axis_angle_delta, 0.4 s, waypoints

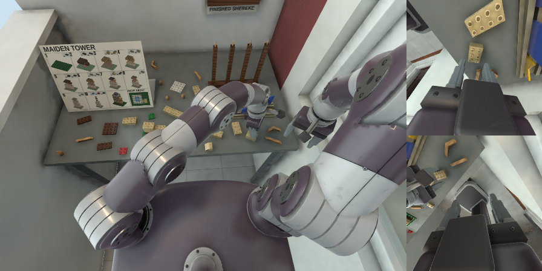R 281 -342 220, 1 0 -100, -58 -82 0, 71. L 401 -257 60, -11 -18 -98, 85 -53 0, 42. Base. Camera 6 -6 787, 47 -3 -88, -6 -100 0

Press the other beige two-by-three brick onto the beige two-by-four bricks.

right position: 0.0 0.0 0.0; rotation: -0.96 0.27 -0.10 0.1
left position: 0.3 0.8 -2.5; rotation: 0.04 0.07 1.00 1.3
base: 0.0 0.0 0.0
